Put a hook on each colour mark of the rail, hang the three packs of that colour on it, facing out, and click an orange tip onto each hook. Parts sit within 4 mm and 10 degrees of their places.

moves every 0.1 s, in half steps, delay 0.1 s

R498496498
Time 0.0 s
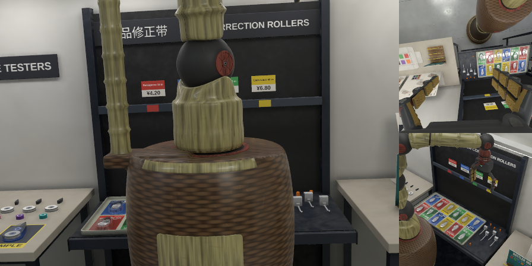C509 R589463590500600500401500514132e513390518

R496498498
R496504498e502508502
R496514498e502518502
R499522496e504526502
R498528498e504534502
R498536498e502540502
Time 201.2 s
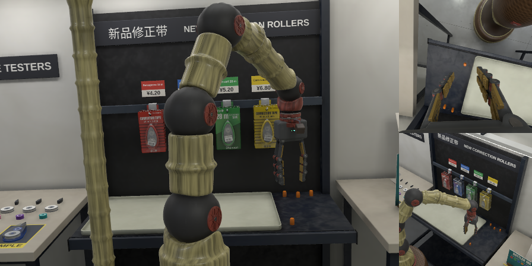C509 R567594601500600500402500479062e513480523

hold
R498510498500500500470
R498530500
R500556500
R500570502500500498500
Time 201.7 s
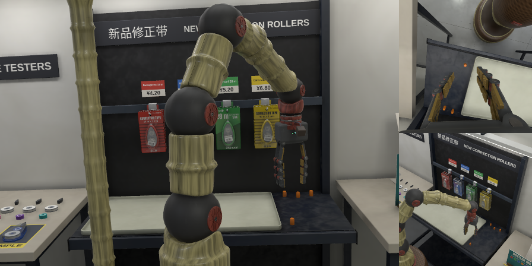C509 R567597601499600500402499479062e513480524

R498572500
R498560500
R498542498
R498530498
R498516498
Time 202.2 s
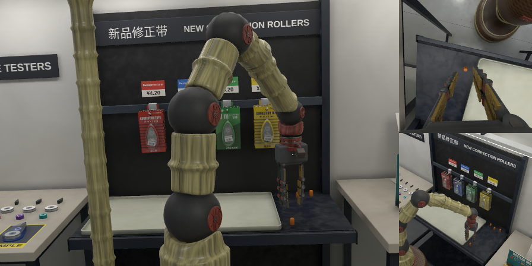C509 R567614602500600499402500480037e518485530

R500508498
hold
hold
hold
R496512501
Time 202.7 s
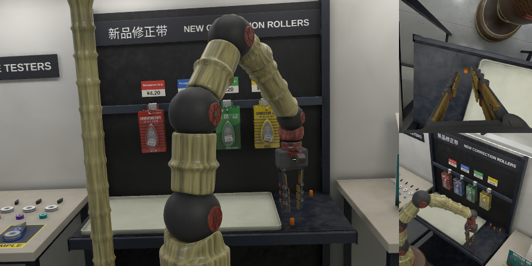C509 R567617602500600500402500479032e518486531

R496530503
R496540503
R498538504
R498532500
R498526498
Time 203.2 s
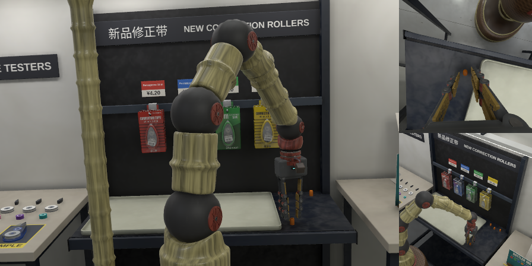C509 R567625603500600500402500479032e520488535

R498518498502500500500
R500510498502500500468
R500502498
hold
hold
hold
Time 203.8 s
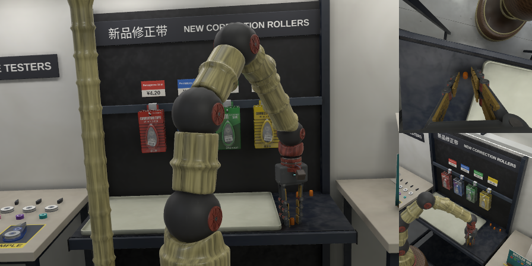C509 R567629602500600500402500479032e522490537

hold
hold
hold
hold
hold
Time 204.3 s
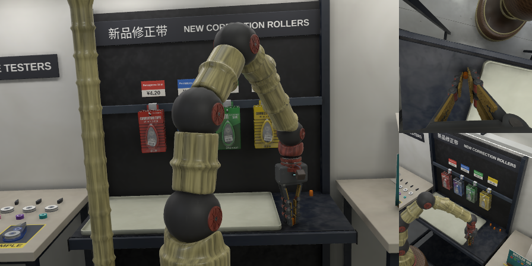C509 R567629603500600500402500479012e522490537

hold
hold
R498494498
R498482498500496498500
R495464495499492496500
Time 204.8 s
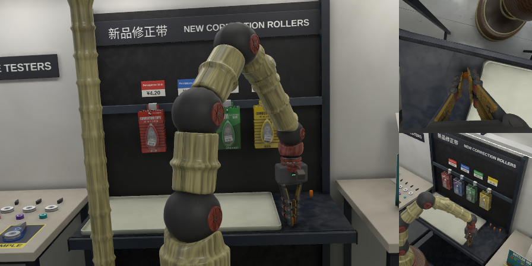C509 R567629602500600500402500479011e522490537

R483448494498478488500
R468436494495462479500
R441424503494444469500
R420414512493432463500
R403410522495426461500
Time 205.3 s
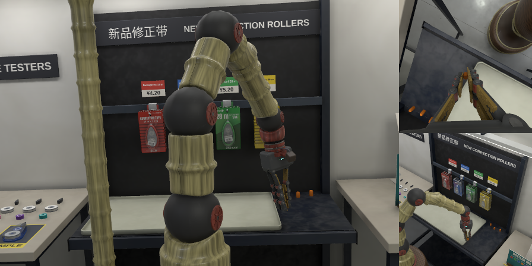C509 R559614603518598500415515449011e511483529

R396410527495426461500
R391412533497426461500
R389414535499428462500
R389416537501428462500
R386418538503428462500
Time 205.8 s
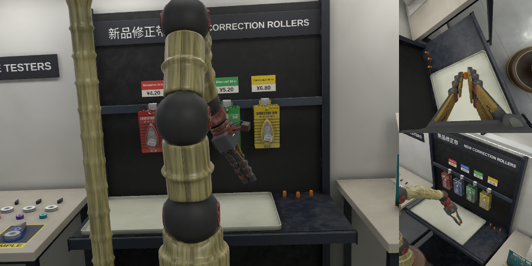C509 R531592610547586519473535410011e493476510

R386420540505428462500
R386420542505430462500
R386420544507430463500
R384422544507430463500
R384422544509432461500
